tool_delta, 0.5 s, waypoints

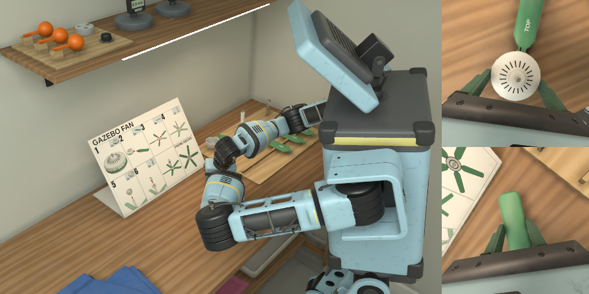R -21 1064 1320, -23 92 31, 96 17 20, 44. L 16 1061 1136, -6 94 33, 98 -1 21, 97. Base. Camera 1098, 0 57 82, 100 0 0

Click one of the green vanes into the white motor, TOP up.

R484500494500500500490 L500500499500500500490 B500500500
